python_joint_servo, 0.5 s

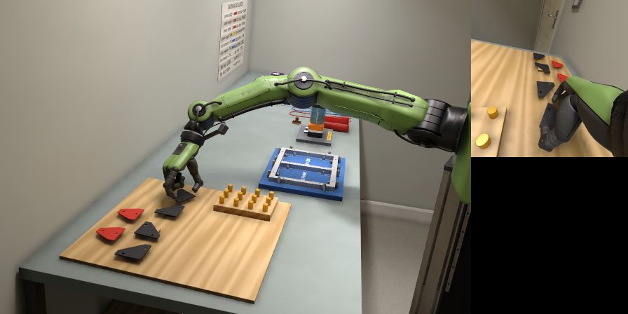R joints -49 108 45 51 125, 453 -658 28, 5 25 -97, 98 -18 0, 35, tips 16 12 111, 15 81 112, 6 44 74, -10 40 66. Torso joints 562. Base. Camera 1360 61 592, -79 -50 -36, -56 83 7
arm.servo_j([-0.852, 1.886, 0.783, 0.889, 2.186])
arm.gripper.move(0.035)
arm.move_thumb(0.016, 0.012, 0.111)
arm.move_index(0.015, 0.081, 0.112)
arm.move_middle(0.006, 0.044, 0.074)
arm.move_ring(-0.010, 0.040, 0.066)
torso.move(0.562)
base.move(0.000, 0.000, 0.000)

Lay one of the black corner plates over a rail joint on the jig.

arm.servo_j([-0.860, 1.882, 0.807, 0.851, 2.177])
arm.move_thumb(0.015, 0.012, 0.111)
arm.move_middle(0.006, 0.044, 0.075)
